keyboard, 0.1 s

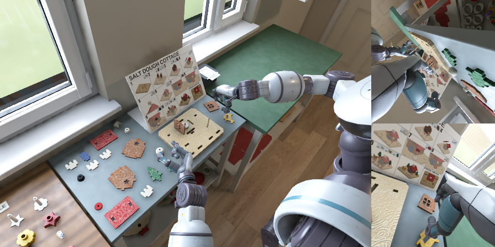R 237 879 905, -4 99 9, -46 -10 88, 31, tips 24 23 135, 24 94 137, 8 55 93. L -33 822 570, -77 -2 64, -61 -27 -74, 41, tips 25 -27 136, 30 -122 155, 9 -55 79. Base. Camera 926, 5 75 66, 100 -6 0

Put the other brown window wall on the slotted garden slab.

R> a6 f4 w6 i1 j1 L> x1
